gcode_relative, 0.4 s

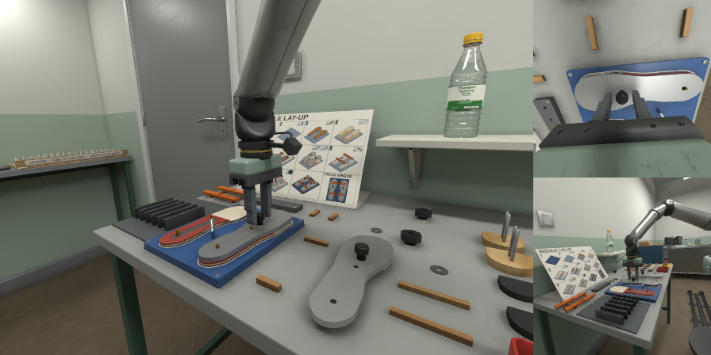R 544 300 37, 0 0 -100, -100 1 0, 37. Base. Camera 171 -1 222, 78 58 -22, 59 -81 -3

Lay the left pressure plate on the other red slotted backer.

G91 G1 X-0.1 Y-0.6 Z14.4 A0.0 B0.0 C0.0 S36.9
